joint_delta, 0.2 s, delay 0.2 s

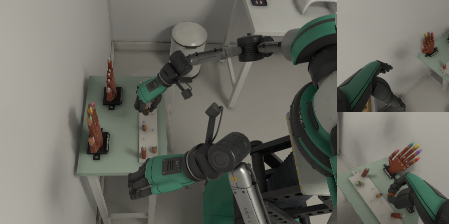R joints 36 38 -36 105 39 -71 13, 535 -151 126, 3 -3 -100, 90 43 1, 6, tips 15 37 124, 24 57 125, 6 60 126, -9 40 58, -21 40 53. L joints 72 55 -39 119 62 -101 47, 477 218 375, 0 0 -100, -100 0 0, 96, tips 15 12 123, 21 -106 124, 4 -106 125, -13 -107 122, -28 -104 102. Torso joints 292. Base. Camera 494 484 1023, -3 -58 -82, -100 -5 7

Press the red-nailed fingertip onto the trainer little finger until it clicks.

R592493536378531470469494t500513496i499495498m500492497r499501499l500501498 B500500500
